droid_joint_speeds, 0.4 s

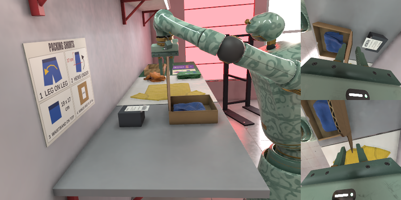R joints 134 24 -87 55 -124 139 -106, 637 -184 264, 1 15 -99, 100 0 1, 33. L joints 135 17 -89 51 -120 136 -103, 642 138 262, 0 -14 -99, 100 -1 0, 30. Torso joints 146. Base. Camera 603 1116 435, 11 -95 -29, -99 -10 -7

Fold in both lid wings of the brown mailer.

[0.00, -0.01, -0.01, -0.01, 0.00, 0.00, -0.01, 0.80, 0.00, -0.01, -0.01, -0.01, 0.00, 0.01, -0.01, 0.80, 0.000, 0.000, 0.000, 0.000]
